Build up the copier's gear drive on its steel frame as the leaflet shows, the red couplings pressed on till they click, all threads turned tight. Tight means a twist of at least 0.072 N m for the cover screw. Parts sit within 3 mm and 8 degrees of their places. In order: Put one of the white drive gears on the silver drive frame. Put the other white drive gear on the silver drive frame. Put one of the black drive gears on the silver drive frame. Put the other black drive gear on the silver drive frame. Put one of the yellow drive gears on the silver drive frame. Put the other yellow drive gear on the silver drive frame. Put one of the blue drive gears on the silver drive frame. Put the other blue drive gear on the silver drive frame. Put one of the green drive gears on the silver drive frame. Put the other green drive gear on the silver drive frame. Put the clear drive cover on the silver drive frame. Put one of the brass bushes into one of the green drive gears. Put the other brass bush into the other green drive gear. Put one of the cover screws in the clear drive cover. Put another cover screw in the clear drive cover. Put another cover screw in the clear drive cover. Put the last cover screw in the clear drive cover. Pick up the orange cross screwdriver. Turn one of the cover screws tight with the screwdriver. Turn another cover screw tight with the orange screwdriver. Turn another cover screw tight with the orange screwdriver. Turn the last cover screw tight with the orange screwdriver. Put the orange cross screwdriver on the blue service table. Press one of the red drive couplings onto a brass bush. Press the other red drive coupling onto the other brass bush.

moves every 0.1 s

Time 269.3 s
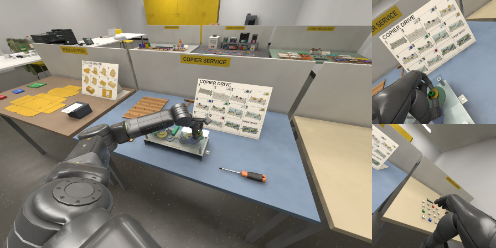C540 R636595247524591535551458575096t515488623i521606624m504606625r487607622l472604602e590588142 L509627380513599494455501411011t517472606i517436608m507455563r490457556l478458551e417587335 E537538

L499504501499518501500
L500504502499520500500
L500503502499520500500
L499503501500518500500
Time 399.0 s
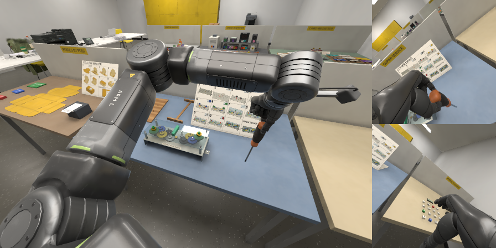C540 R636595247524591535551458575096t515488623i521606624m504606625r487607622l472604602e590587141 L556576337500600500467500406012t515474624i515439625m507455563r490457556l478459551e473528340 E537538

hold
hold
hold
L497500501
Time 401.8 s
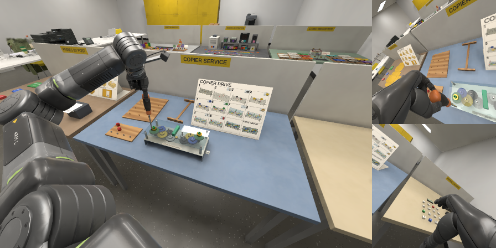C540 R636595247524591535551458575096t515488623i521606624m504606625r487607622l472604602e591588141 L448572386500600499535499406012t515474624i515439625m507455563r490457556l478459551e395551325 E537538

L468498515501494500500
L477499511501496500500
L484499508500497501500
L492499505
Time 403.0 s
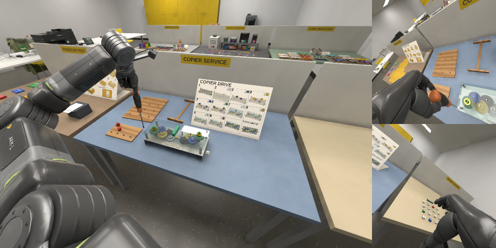C540 R636595247524591535551458575096t515488623i521606624m504606625r487607622l472604602e591588141 L439571390500600500540500408012t515474624i515439625m507455563r490457556l478459551e392553322 E537538

hold
hold
hold
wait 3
L501501501
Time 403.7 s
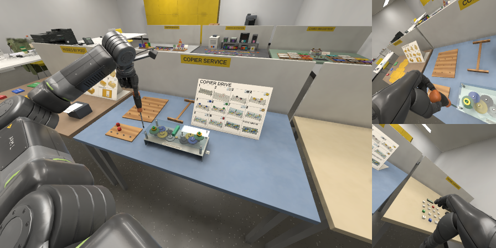C540 R636595247524591535551458575096t515488623i521606624m504606625r487607622l472604602e591588141 L439571390500600500540500408012t515474624i515439625m507455563r490457556l478459551e392553322 E537538

L501502501
L501504501
L501506501
L501507501
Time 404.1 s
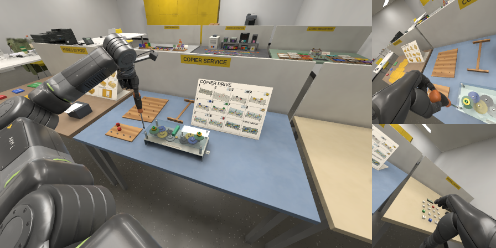C540 R636595247524591535551458575096t515488623i521606624m504606625r487607622l472604602e591588141 L439573390500600500540500408012t515474624i515439625m507455563r490457556l478459551e392553322 E537538

L501507501
L501505501
L501503500
hold
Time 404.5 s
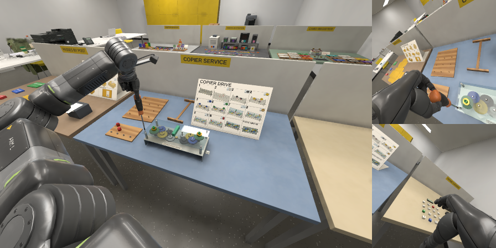C540 R636595247524591535551458575096t515488623i521606624m504606625r487607622l472604602e591588141 L439576391500600500540500409012t515474624i515439625m507455563r490457556l478459551e391554321 E537538

hold
hold
L501499501
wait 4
L501500500
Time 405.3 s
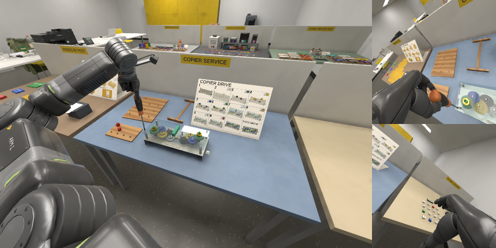C540 R636595247524591535551458575096t515488623i521606624m504606625r487607622l472604602e591588141 L439576391500600500540500408012t515474624i515439625m507455563r490457556l478459551e391554321 E537538

hold
L501501500
L501502500
L501502500
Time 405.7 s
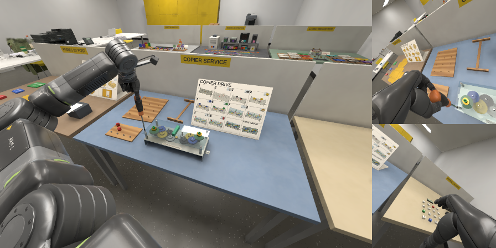C540 R636595247524591535551458575096t515488623i521606624m504606625r487607622l472604602e591588141 L439577390500600500540500408012t515474624i515439625m507455563r490457556l478459551e391554321 E537538

L501502500
hold
L501501501
L501501501
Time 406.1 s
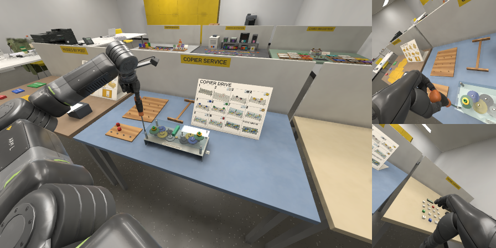C540 R636595247524591535551458575096t515488623i521606624m504606625r487607622l472604602e591588141 L439578390500600500540500408012t515474624i515439625m507455563r490457556l478459551e391554321 E537538

L501502501
hold
L501502500
hold
L501499501
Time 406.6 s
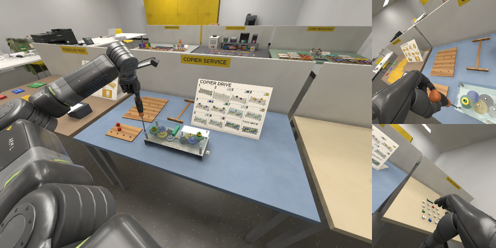C540 R636595247524591535551458575096t515488623i521606624m504606625r487607622l472604602e591588141 L439578390500600500540500408012t515474624i515439625m507455563r490457556l478459551e391555321 E537538

L500499501
hold
hold
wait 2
L500500500
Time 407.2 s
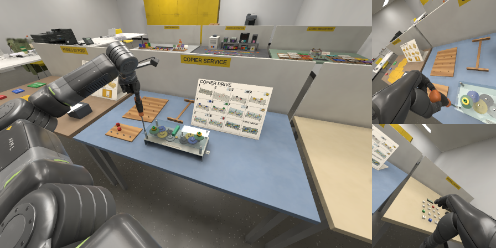C540 R636595247524591535551458575096t515488623i521606624m504606625r487607622l472604602e591588141 L439578390500600500540500408012t515474624i515439625m507455563r490457556l478459551e391554321 E537538

L499500499
L497500499
L497500499i501509497m500500499r499500499l500499500
L497500499
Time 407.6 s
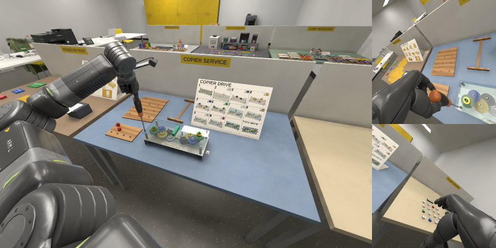C540 R636595247524591535551458575096t515488623i521606624m504606625r487607622l472604602e591588141 L438578390500600500540500409012t515474624i515439625m507455563r490457556l478458551e390555320 E537538

L498500499
hold
L500500500
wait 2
L501500501
